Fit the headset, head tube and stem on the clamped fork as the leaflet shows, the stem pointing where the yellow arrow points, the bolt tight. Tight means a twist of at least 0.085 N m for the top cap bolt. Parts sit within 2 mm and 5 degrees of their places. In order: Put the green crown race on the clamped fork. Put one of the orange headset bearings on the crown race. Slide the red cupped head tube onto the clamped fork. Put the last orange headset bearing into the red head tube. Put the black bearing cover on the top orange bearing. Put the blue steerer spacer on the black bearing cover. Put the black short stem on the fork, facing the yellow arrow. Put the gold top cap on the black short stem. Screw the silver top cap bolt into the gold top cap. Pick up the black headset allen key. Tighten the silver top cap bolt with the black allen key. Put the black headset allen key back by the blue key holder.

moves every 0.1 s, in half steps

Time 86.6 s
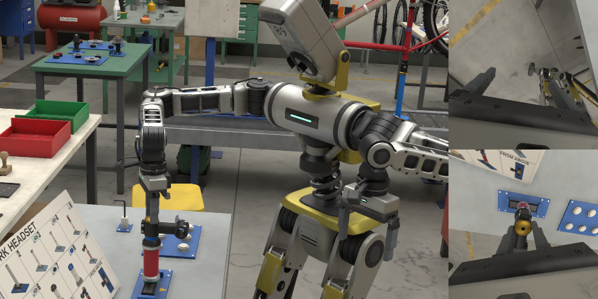C518 R462678648500600500466500594034e458620721 L583655573500600500435500576110e652615587

hold
hold
R500500500500500500512
hold
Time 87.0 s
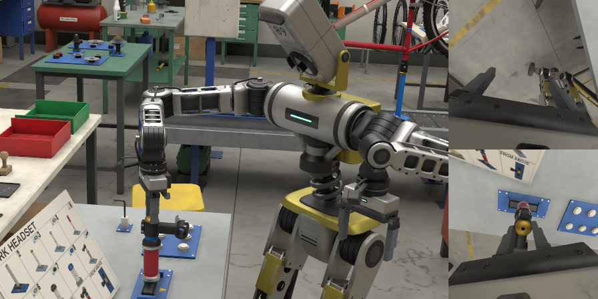C518 R463678648500600500466500594036e458620721 L583655573500600500435500576110e652615587

hold
hold
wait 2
R501478503
R503458514500502500500
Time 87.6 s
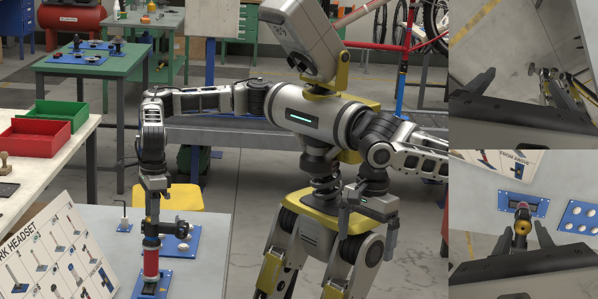C518 R463676649500600500466500594046e458619721 L583655573500600500435500576110e652615587

R506456547500504500500
R507468581500508500496
R509482601500510500500
R512496607501510498500
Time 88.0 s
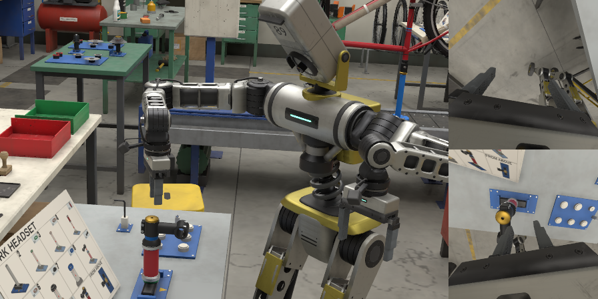C518 R464669663500600499471501596042e458616735 L583655574500600500435500576110e652615587

R513514606501510498500
R512528603501510498496
R510542602503510499500
R511550597502510501500
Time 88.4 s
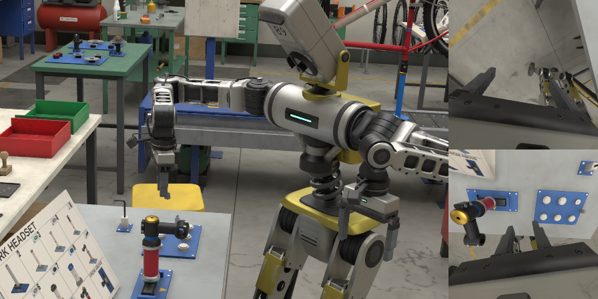C518 R466674685500600500478500598038e464617758 L583655574500600500435500576110e652615587

R512552596500508500500
R512552596500508500496
R510552595500510500500
R510552595500510500500
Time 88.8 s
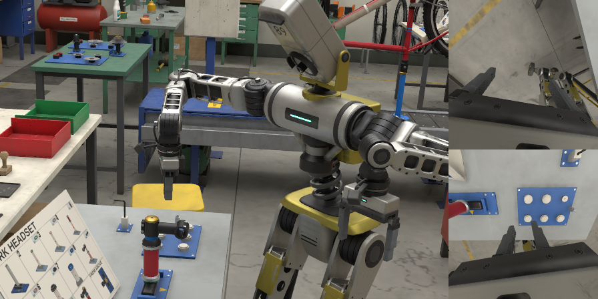C518 R469685706500600500485500599034e475616776 L583655574500600500435500576110e652615587

R510552595500510500500
R510552595501508498496
R510552595501508498500
R509554596502510501500
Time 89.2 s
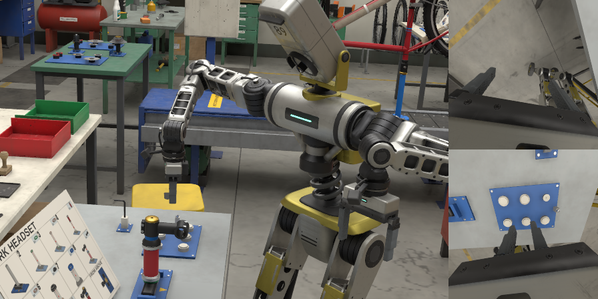C518 R471697726501600500491500600030e489611789 L583655573500600500435500576110e652615587

R509552596502510501500e552474534
R510550592500510500497e546482525
R509546582500508500500
R508542569500506500500
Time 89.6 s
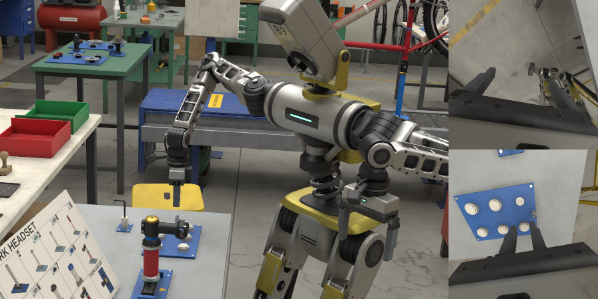C518 R473708746500600500498500600027e498606794 L583655574500600500435500576110e652615587

R505538544500504500500
R501534520
R500522507
hold
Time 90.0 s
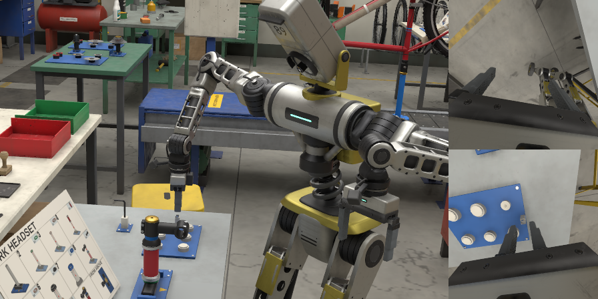C518 R473715752500600500500500600027e497606794 L583655573500600500435500576110e652615587

hold
hold
hold
R499512497
R499524497
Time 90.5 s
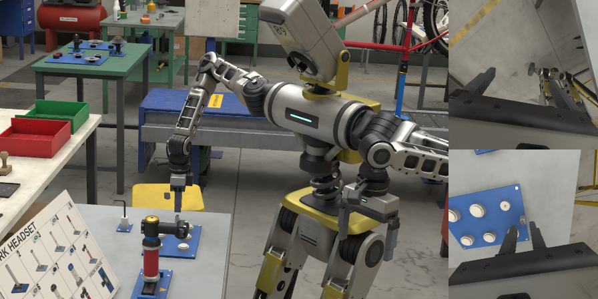C518 R473715752500600500500500600027e496606793 L583655573500600500435500576110e652615587

R500530500
R501526503
R500514500
R500504500
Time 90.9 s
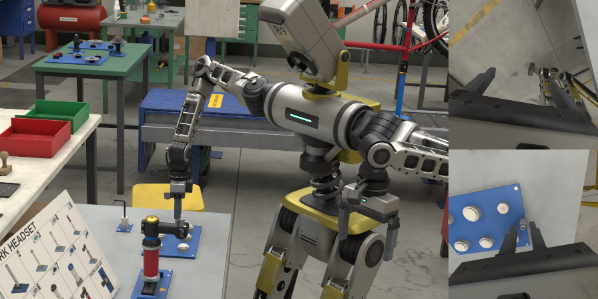C518 R473720752500600500500500600027e493609792 L583655574500600500435500576110e652615587

hold
R500500500500500500473
hold
hold
